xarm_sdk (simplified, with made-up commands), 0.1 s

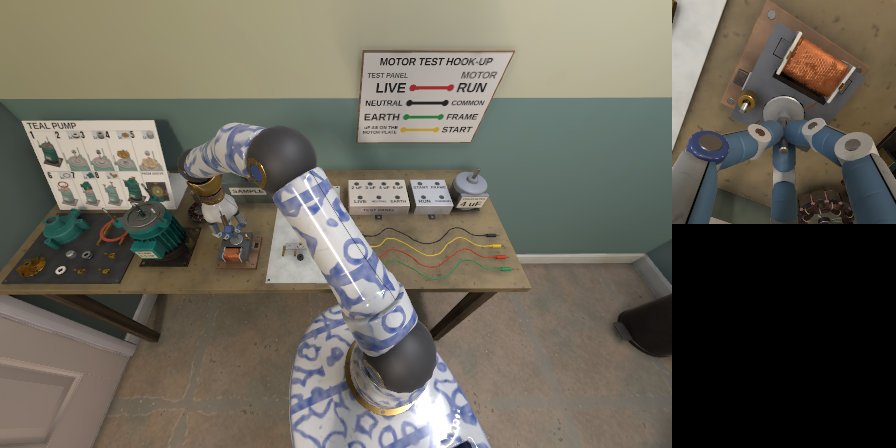R 549 250 898, -2 0 -100, 35 94 -1, 2, tips 0 -10 146, 8 4 146, -7 4 146. Camera 10 125 1549, 56 -21 -80, -36 -93 0
arm.set_servo_cartesian([548.9, 250.3, 897.8, -179.4, -0.7, 159.3])
arm.set_gripper_position(14)
arm.move_thumb(0.0, -9.8, 146.2)
arm.move_index(7.9, 4.4, 146.3)
arm.move_middle(-7.5, 4.5, 146.1)

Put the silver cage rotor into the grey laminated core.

arm.set_servo_cartesian([547.8, 249.9, 895.7, -179.5, -0.6, 159.4])
arm.set_gripper_position(0)
arm.move_thumb(0.0, -4.9, 143.9)
arm.move_index(2.3, 0.9, 142.9)
arm.move_middle(-1.5, 1.5, 143.0)
